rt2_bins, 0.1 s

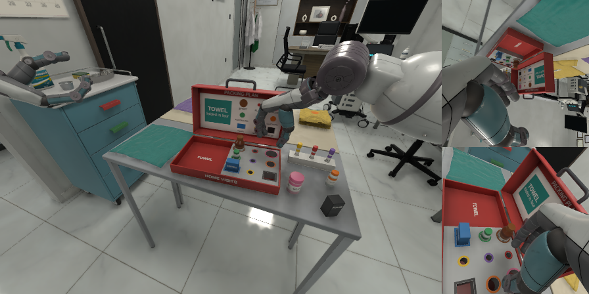R 710 -215 143, 2 1 -100, 86 52 2, 53, tips 21 21 153, 30 95 155, 5 95 155. L 779 318 337, 62 -73 28, 31 55 77, 52, tips 21 -22 153, 30 -94 155, 6 -94 154. Base. Head -6 36. Camera 266 -9 440, 80 -9 -59, -11 -99 0

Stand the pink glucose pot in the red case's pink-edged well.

0 114 119 124 127 128 114 141 128 128 128 128 128 128 128 128 128 128 128 128 128 128 128 144 128 128 128 128 128 128 128 128 128 128 128 128 128 128
